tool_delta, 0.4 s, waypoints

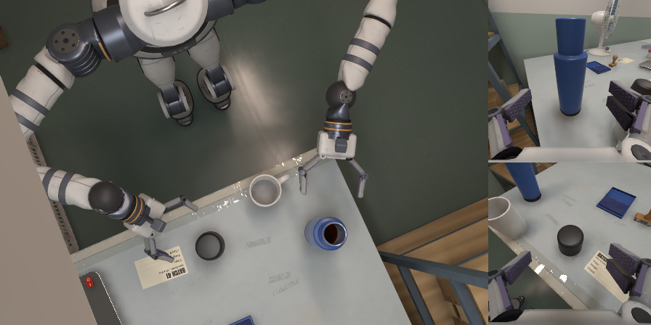R -162 1263 -18, 62 71 -34, -48 0 -88, 120. L 191 1221 71, -7 27 -96, -100 0 8, 120. Camera 1378, -1 99 12, 100 1 0

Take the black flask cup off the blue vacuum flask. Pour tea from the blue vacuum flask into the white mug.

R499502559501501500486 L500499556500500500486
